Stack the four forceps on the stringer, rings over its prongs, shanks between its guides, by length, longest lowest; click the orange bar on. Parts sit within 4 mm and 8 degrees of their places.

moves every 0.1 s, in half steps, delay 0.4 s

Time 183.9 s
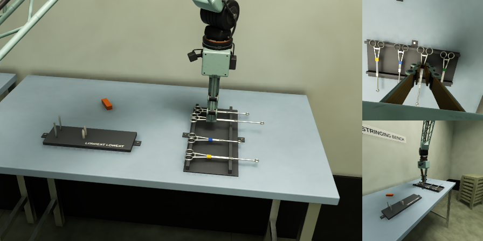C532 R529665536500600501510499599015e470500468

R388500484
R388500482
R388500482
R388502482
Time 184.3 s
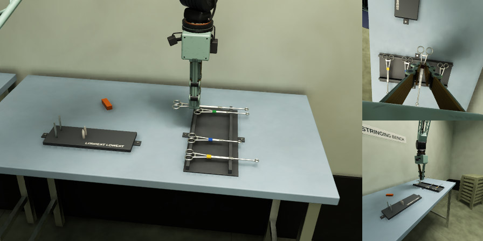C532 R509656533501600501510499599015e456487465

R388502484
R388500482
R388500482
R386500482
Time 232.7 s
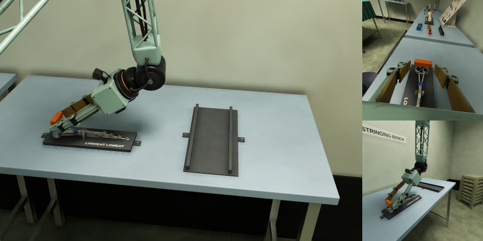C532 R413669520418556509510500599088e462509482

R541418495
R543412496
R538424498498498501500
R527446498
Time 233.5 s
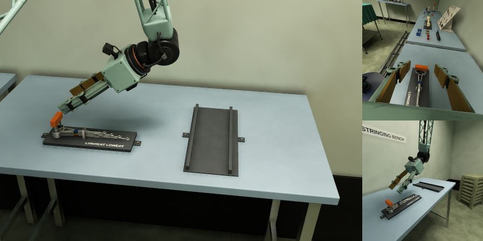C532 R424646519418557509511500599088e460492468

hold
hold
hold
hold
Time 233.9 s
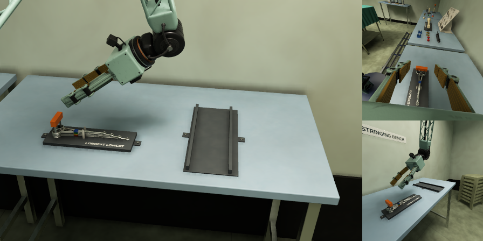C532 R425643519418557508510500599088e461492467

hold
hold
hold
hold
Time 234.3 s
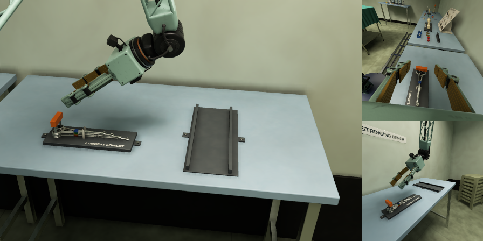C532 R425643519418556508510500600088e461492467

hold
hold
hold
hold
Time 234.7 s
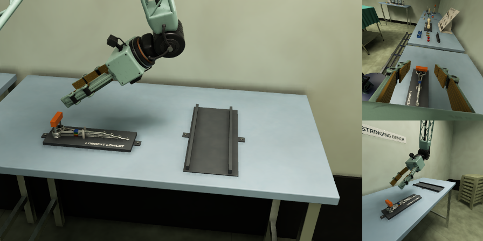C532 R425643519418556508510500599088e461492467

done
